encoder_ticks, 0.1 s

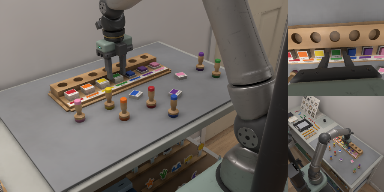R joints -3 22 3 99 -1 59 4, 545 44 912, 0 0 -100, 3 -100 0, 43. Torso joints 401. Camera -229 556 1371, 67 -54 -51, -64 -77 -1
2017,2302,2080,3172,2035,2719,2092,43,401

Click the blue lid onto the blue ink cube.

2026,2259,2093,3207,2033,2727,2036,43,401
